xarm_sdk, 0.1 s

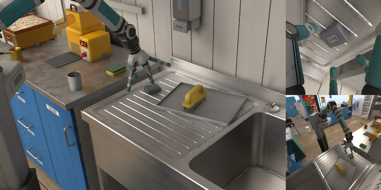R 518 -533 89, 14 -29 -95, 90 45 -1, 102, tips 0 -59 147, 113 -37 129, 35 48 146, -34 47 147, -113 -37 129. Camera -978 -632 836, 87 7 -49, 4 -100 -7
arm.set_servo_cartesian([517.9, -532.6, 89.0, -179.5, 18.7, 116.6])
arm.set_gripper_position(547)
arm.move_thumb(0.0, -58.6, 146.7)
arm.move_index(112.9, -36.6, 129.1)
arm.move_middle(34.8, 48.2, 146.3)
arm.move_ring(-34.4, 47.4, 146.6)
arm.move_little(-112.9, -36.6, 129.1)

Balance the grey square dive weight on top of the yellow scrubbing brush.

arm.set_servo_cartesian([519.5, -534.3, 86.3, -179.1, 17.8, 116.8])
arm.set_gripper_position(543)
arm.move_thumb(0.0, -57.7, 146.7)
arm.move_index(112.9, -36.6, 129.3)
arm.move_middle(34.2, 47.0, 146.3)
arm.move_ring(-34.2, 47.9, 146.6)
arm.move_little(-112.9, -36.6, 129.3)
